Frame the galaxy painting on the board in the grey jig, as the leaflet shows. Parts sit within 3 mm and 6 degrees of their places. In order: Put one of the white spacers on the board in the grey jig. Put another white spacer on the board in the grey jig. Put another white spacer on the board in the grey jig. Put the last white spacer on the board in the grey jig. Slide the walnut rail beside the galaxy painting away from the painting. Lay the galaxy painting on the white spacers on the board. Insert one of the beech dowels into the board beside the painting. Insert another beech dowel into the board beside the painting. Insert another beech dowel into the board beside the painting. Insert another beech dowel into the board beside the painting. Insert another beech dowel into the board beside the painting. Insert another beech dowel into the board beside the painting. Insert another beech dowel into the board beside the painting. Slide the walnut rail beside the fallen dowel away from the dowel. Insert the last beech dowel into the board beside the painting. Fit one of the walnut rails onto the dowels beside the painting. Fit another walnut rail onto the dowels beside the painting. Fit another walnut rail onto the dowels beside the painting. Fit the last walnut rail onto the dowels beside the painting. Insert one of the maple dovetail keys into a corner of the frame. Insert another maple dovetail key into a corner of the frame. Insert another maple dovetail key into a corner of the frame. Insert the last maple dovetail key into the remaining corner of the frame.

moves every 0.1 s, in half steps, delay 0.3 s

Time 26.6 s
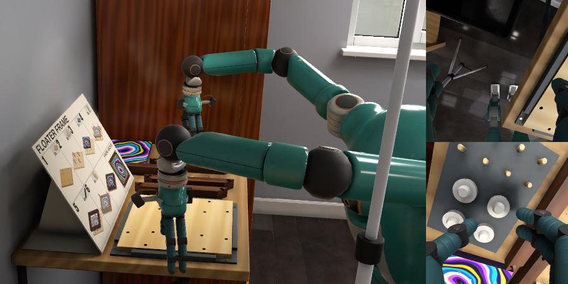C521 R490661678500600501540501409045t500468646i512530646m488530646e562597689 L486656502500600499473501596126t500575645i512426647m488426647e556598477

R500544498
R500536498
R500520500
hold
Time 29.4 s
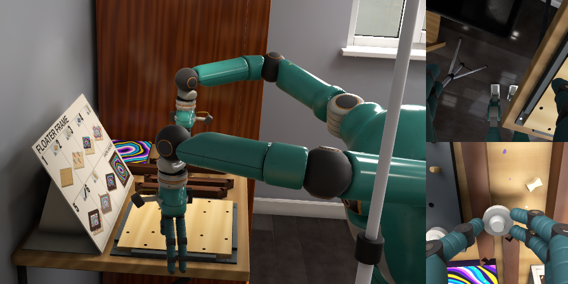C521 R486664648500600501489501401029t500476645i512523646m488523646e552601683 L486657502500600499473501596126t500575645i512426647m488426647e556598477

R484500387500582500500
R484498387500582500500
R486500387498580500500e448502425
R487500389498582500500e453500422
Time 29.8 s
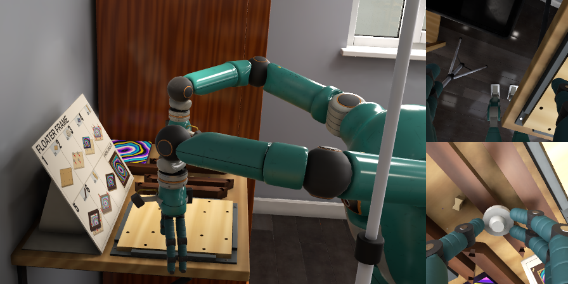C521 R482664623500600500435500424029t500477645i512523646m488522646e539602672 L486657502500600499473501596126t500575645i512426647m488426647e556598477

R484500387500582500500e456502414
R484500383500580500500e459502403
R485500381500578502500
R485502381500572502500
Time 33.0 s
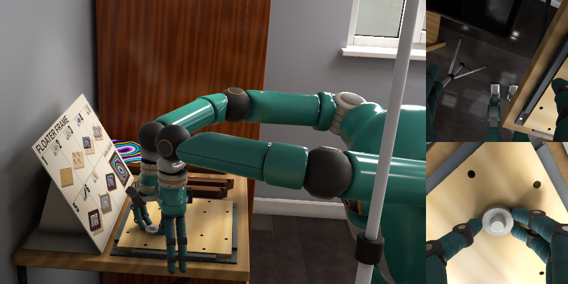C521 R472672552502600498419502559034t500473646i512525647m488525646e519610609 L486656502500600499473501596126t500575645i512426647m488426647e556598477

Rt500499500
hold
R500496500
R500488500
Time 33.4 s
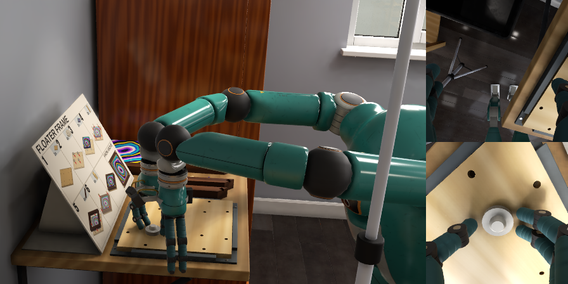C521 R472672552502600498419502559046t500468646i512531647m488530646e519610609 L486656502500600499474501596126t500575645i512426647m488426647e556598477

R500474500
R501464504
R500460528
R501464559
R502474591
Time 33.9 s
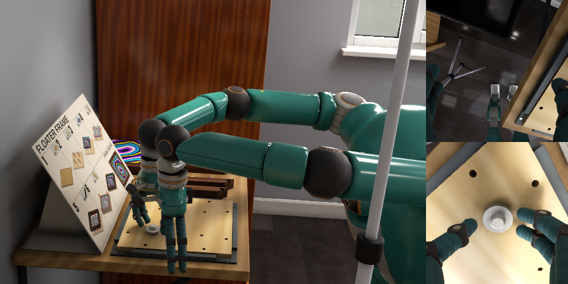C521 R472670552502600498419502559046t500468646i512531647m488531646e519609609 L486657502500600499474501596126t500575645i512426647m488426647e556598477

R503486611e506482604
R501494621e515486609
R501496621e520488600
R503500621502500500500
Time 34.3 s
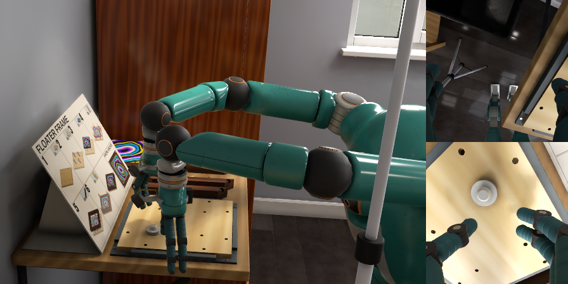C521 R472662564502600498419502559046t500468646i512531647m488531646e519605621 L486656502500600499473501596126t500575645i512426647m488426647e556598477

R505500621
R503500621
R501500621
R503500621500500502500
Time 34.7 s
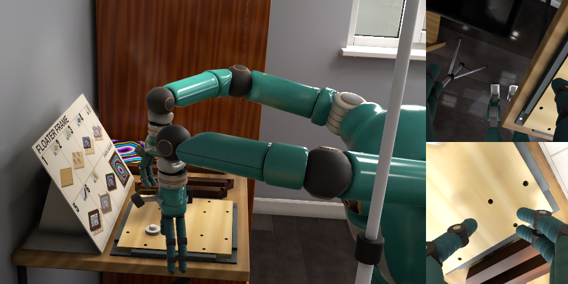C521 R473661587502600498419502559046t500468646i512531647m488531646e523602644 L486657502500600499473501596126t500575645i512426647m488426647e556598477

R503500621e543490568
R503500621502500500500
R503500621502500500500
R503502621
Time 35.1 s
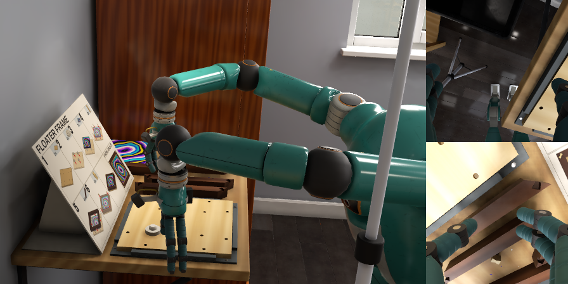C521 R474662616501600499419501559046t500468646i512531647m488531646e532602662 L486657502500600499474501596126t500575645i512426647m488426647e556598477

R503498621
R505500621
R503502621
R502508615
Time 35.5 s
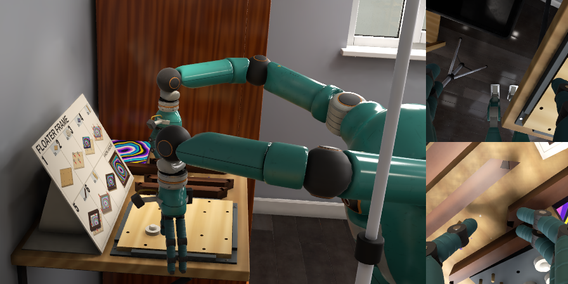C521 R474661642500600499419501559046t500468646i512531647m488531646e541601673 L486657502500600499473501596126t500575645i512426647m488426647e556598477

R502516605502500502500
R504524576
R503528544
R501520518e498498498
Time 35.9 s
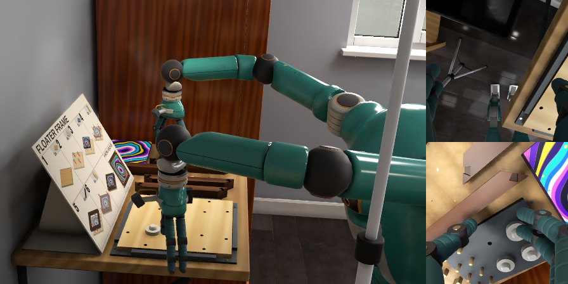C521 R475662668501600499419501559046t500468646i512531647m488531646e547602680 L486656502500600499473501596126t500575645i512426647m488426647e557598477

hold
hold
hold
R500516500
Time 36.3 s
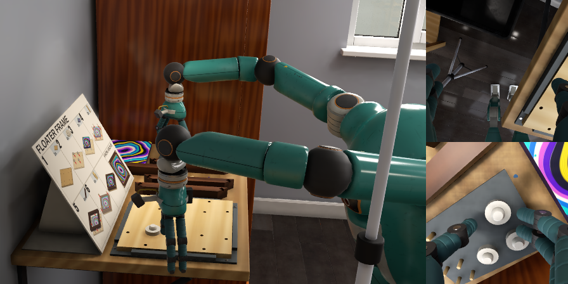C521 R475667679500600500419500559046t500468646i512531647m488531646e549603681 L486656502500600499474501596126t500575645i512426647m488426647e556598477

R500530500
R500534498
R500530498
R500518500
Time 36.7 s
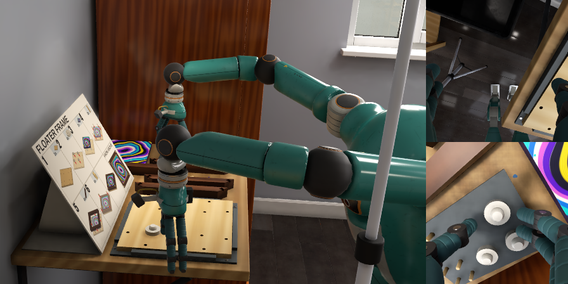C521 R475668679500600500419500559046t500468646i512531647m488531646e549603681 L486656502500600499474501596126t500575645i512426647m488426647e556598477

hold
R500500500
hold
Rt500504500i500496500m500496500
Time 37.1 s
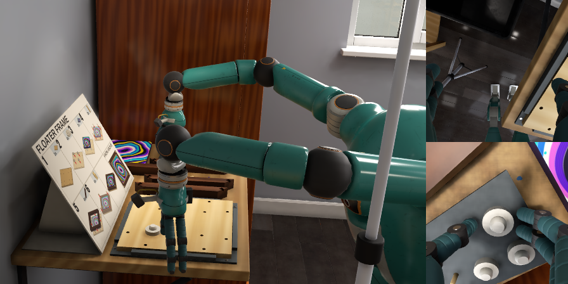C521 R475674679500600500419500559046t500468646i512531647m488531646e548604681 L486656502500600499473501596126t500575645i512426647m488426647e556598477

Rt500505500i500495500m500495500
Rt500505500i500495500
Rt500505500i500495500m500495500
Rt500505500i500495500m500496500
Rt500505500i500495500m500495500
Rt500501500i500498500m500501500
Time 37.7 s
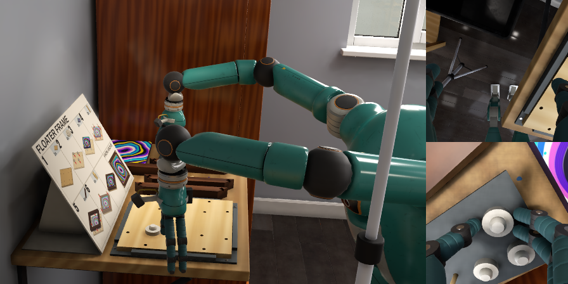C521 R475674679500600500419500559037t500472646i512527647m488526646e548604681 L486656502500600499474501596126t500575645i512426647m488426647e556598477

Rt500506498i500496499m500496499
Rt500513495i500491497m500491497
Rt500517494i500487496m500487496
R500496500
R500480498i500487496m500487497
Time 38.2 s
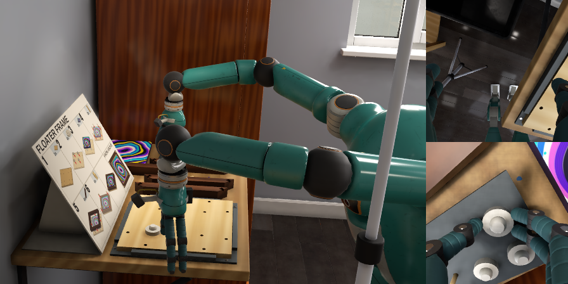C521 R475674679500600500419500559032t500475646i512524647m488525647e548604681 L486656502500600499474501596126t500575645i512426647m488426647e556598477

R498462488
R497454456
R498460421
R498474393
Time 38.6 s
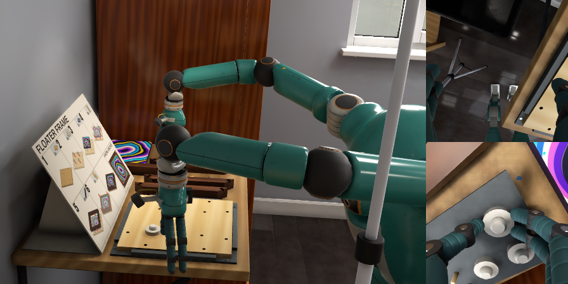C521 R475672679500600500419500559029t500476645i512523647m488523646e548604681 L486657502500600499474501596126t500575645i512426647m488426647e556598477

R497486377
R496494371e469496468
R498498371e459496460
R498500371e456500454
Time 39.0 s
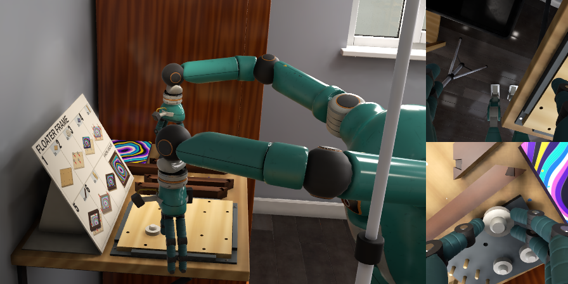C521 R475664664500600500419500559029t500476645i512523646m488523647e547602680 L486656502500600499473501596126t500575645i512426647m488426647e556598477

R498502373e455504448
R498500371
R498502373
R498500373
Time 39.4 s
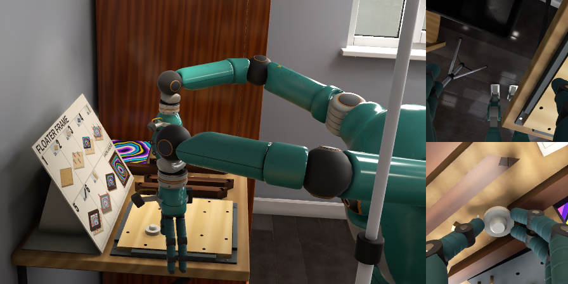C521 R474664637500600501419500559029t500476645i512523646m488523647e539601671 L486656502500600499473501596126t500575645i512426647m488426647e556598477

R498502373e455504418
R497506377e460504415
R498512385e467508418
R499522415e478512439
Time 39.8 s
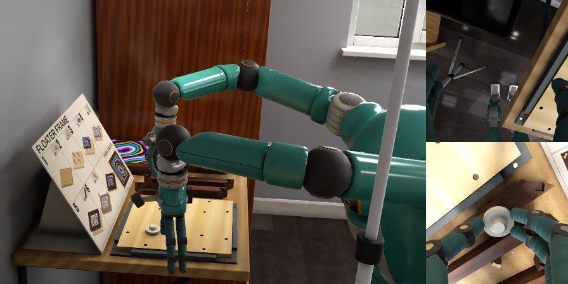C521 R474664612500600501419500559029t500476645i512523646m488523647e529603657 L486656502500600499473501596126t500575645i512426647m488426647e556598477

R498526450
R499518480
R501508496
hold
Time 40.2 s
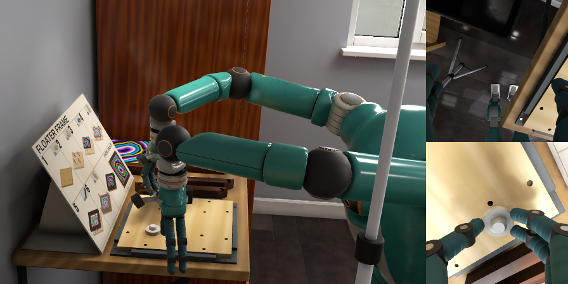C521 R473667585500600501419500559029t500476645i512523646m488523647e522605640 L486657502500600499473501596126t500575645i512426647m488426647e556599477

hold
hold
hold
R500504498502500500500
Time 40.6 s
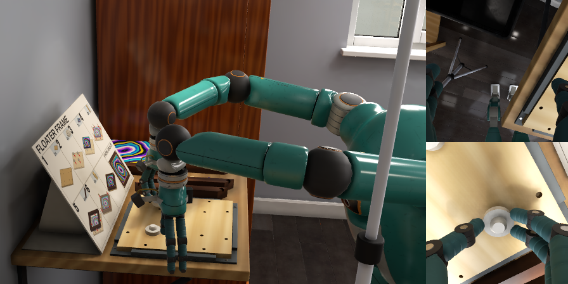C521 R473669583500600500419500559029t500476645i512523646m488523647e521606638 L486656502500600499473501596126t500575645i512426647m488426647e556598477

R502508498504500499500
R502510498
R500510500
R500510500
R500510500
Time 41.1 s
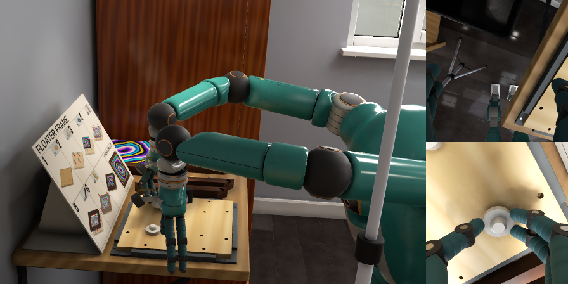C521 R474670582500600502419499559029t500476645i512523646m488523647e521606637 L486657502500600499473501596126t500575645i512426647m488426647e556598477

R500508500
R500506500
hold
hold
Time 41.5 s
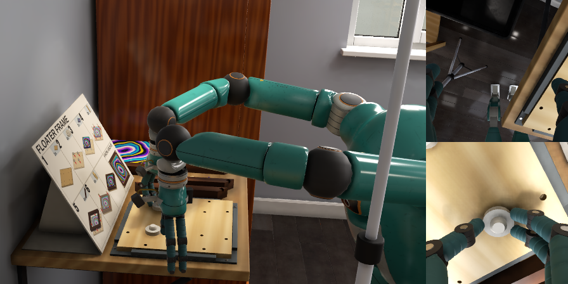C521 R473672582500600502419499559029t500476645i512523646m488523647e521607637 L486656502500600499474501596126t500575645i512426647m488426647e556598477

hold
Rt500508498i500493498m500493498
Rt500499500i500499500m500499500
Rt500499500i500502500m500502500
Rt500498500i500503500m500503500
Rt500497500i500504500m500504500
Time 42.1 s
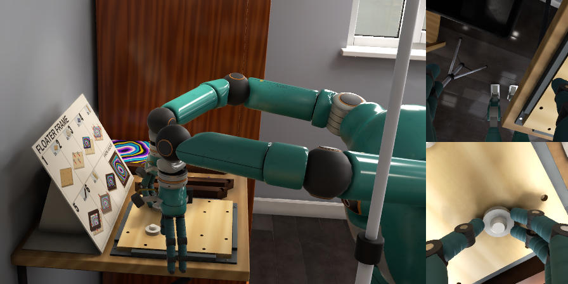C521 R473673582500600502419499559030t500476645i512523646m488523647e521608637 L486656502500600499474501596126t500575645i512426647m488426647e556598477

Rt500494500i500506500m500506500
hold
hold
hold
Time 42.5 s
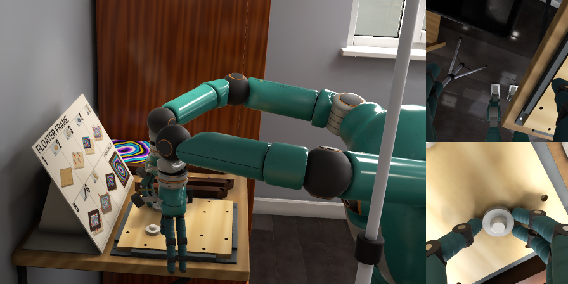C521 R473673582500600502419499559035t500473646i512526647m488526647e521608637 L486656502500600499473501596126t500575645i512426647m488426647e556598477

hold
R500498500
R500492500
R500480500
R500468500
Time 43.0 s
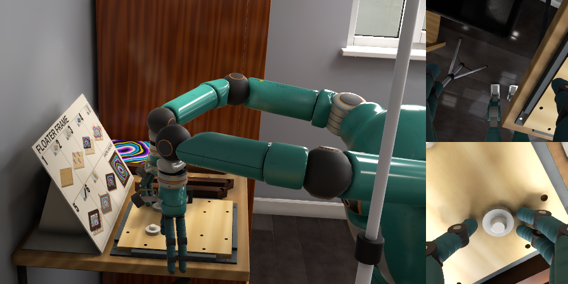C521 R473673582500600502419499559045t500468646i512531647m488531647e521608637 L486656502500600499473501596126t500575645i512426647m488426647e556598477

R502462514500502500500
R506462540500504500500
R511470571500508500500
R515480599500510500500e533480582
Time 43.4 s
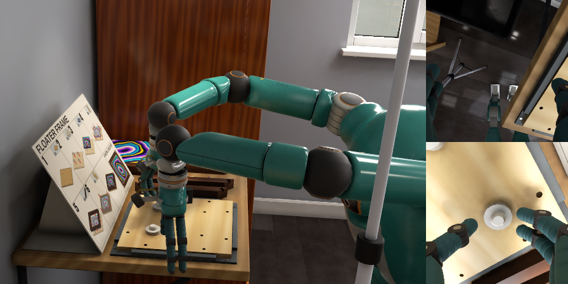C521 R474668583500600502419499559045t500468646i512531647m488531647e521606637 L486656502500600499473501596126t500575645i512426647m488426647e556598477

R518490613500512500500e542484591
R518496619500516500500e546490588
R520498618500518498500e549492579
R520500618500518498500
